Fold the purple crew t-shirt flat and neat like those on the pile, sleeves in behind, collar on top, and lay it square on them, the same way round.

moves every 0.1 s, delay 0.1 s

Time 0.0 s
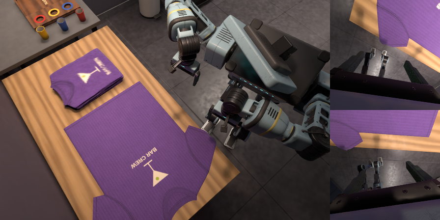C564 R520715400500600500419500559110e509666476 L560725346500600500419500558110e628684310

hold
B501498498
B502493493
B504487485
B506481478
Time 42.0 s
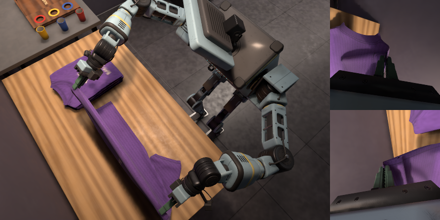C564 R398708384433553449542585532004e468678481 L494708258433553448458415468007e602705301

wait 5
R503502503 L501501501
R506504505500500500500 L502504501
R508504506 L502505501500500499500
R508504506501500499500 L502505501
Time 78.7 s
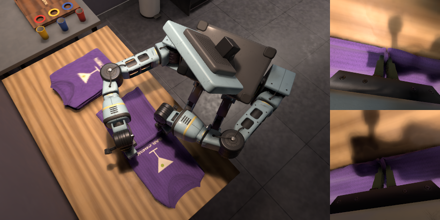C564 R455775326500600499442501581008e436715402 L497775357500600500558500418008e564712318

R499493500 L501493500
R499489499 L501488500
R499487500 L501486501
R500484500 L501483500
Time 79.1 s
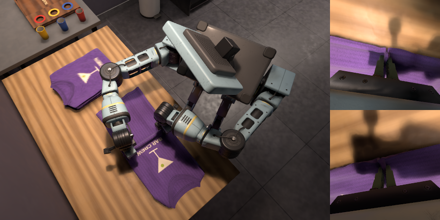C564 R455771326500600499442500581008e436714402 L498772357500600500558500418008e564711318

R500481500 L500480500e502486500
R500479499 L500479500
R500479500 L500479500
R500480500 L500479500
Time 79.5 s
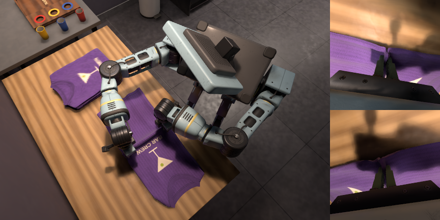C564 R455762326500600499442500581008e437710402 L498762357500600500558499418008e564704318

R500480500 L500480500
R500480499 L500480500
R499479499 L500479500
R500479500 L500479500
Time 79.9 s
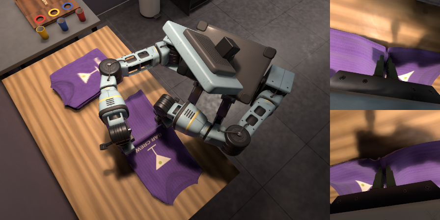C564 R455753326500600499442500581008e437706402 L498753357500600500558500418008e565700319

R500479500 L500480500
R500479500e503487499 L500480500
R500480500 L500479500
R500480500 L500479500
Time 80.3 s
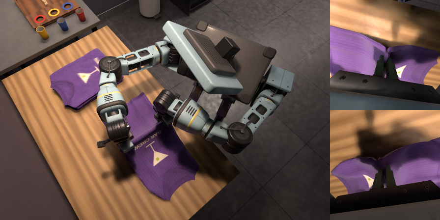C564 R455745326500600500442500581008e438702401 L498746357500600500558500418008e565696320

R500481500 L500481500
R500488500 L500489500
L500496500
hold
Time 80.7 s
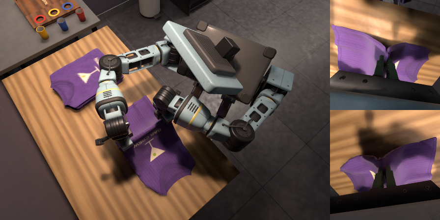C564 R455739326500600500442500581008e439699401 L498739357500600500558500418008e565693321

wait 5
R500499500
R500496500 L500497500
R500491500e501498498 L500491500e501492501
R500485500e501495498 L500485501e502486502
